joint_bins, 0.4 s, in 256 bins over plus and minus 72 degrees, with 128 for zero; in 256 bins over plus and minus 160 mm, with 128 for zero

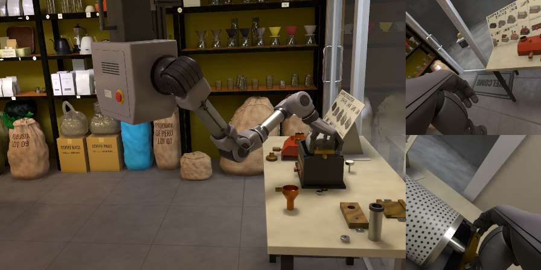R joints 32 -1 82 -25 -86 41, 620 -335 154, 1 1 -100, 71 -71 0, 76, tips 15 -1 124, 24 89 125, 5 90 125, -12 43 56, -28 40 51. L joints 28 48 124 49 -104 25, 496 410 345, -1 -1 -100, -100 0 1, 40, tips 15 -19 124, 23 -74 125, 5 -75 126, -13 -75 122, -34 -75 109. Torso joints 478. Base. Camera -672 -1222 662, 59 76 -27, 78 -62 -5

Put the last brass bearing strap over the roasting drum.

128 128 128 128 128 128 237 128 125 128 129 134 128 128 133 128 128 126 135 128 126 133 128 128 128 128 128 128 107 128 128 128 128 128 128 128 128 128 128 128 128 128 128 128 128 128 128 128
